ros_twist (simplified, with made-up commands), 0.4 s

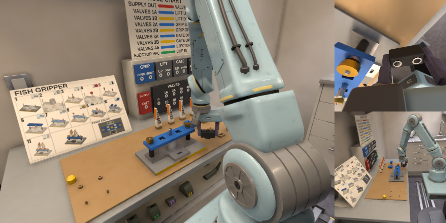R 389 -194 76, -1 0 -100, -71 -70 1, 53. Base. Camera -29 252 410, 76 -53 -37, -59 -80 -6

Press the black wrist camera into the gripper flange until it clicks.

twist: {linear: {x: 0.001, y: 0.248, z: -0.002}, angular: {x: 0.02, y: 0.00, z: 1.47}}
gripper: {position: 0.043}
cmd_vel: {linear: {x: 0.000, y: 0.000}, angular: {z: 0.000}}
